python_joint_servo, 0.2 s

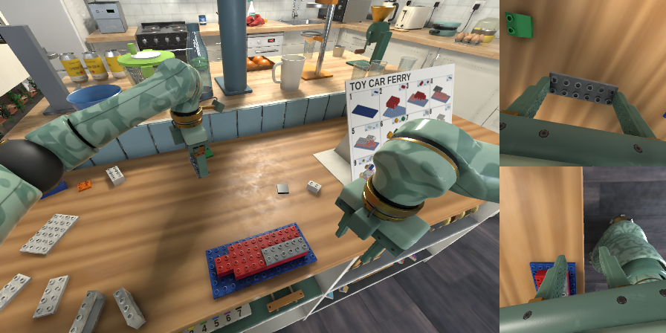R joints 103 43 -85 126 -127 114 -86, 425 -149 79, 0 1 -100, -75 -67 -1, 45. L joints 92 36 -66 86 126 -133 43, 594 226 86, 1 1 -100, -78 -62 -1, 88. Torso joints 197. Base. Head 10 42. Camera 214 14 436, 73 13 -67, 17 -98 0
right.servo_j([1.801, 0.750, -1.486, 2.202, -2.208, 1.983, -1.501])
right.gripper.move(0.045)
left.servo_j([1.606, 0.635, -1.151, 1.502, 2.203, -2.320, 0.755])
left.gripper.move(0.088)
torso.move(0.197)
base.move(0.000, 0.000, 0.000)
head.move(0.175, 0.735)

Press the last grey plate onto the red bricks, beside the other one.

right.servo_j([1.815, 0.850, -1.494, 2.234, -2.194, 1.983, -1.567])
left.servo_j([1.590, 0.593, -1.149, 1.613, 2.253, -2.365, 0.587])
left.gripper.move(0.079)
